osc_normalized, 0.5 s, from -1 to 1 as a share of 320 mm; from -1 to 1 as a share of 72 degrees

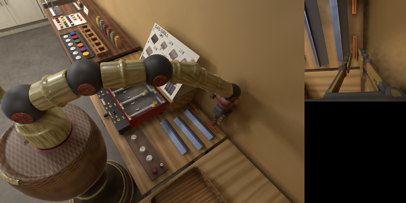R 727 -440 76, 5 -1 -100, 97 -22 5, 21. Base. Camera 79 -542 946, 45 43 -78, 69 -72 0

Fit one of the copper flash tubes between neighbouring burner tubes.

[0.002, 0.000, -0.036, -0.002, 0.004, -0.006, 0.68, 0.000, 0.000, 0.000]
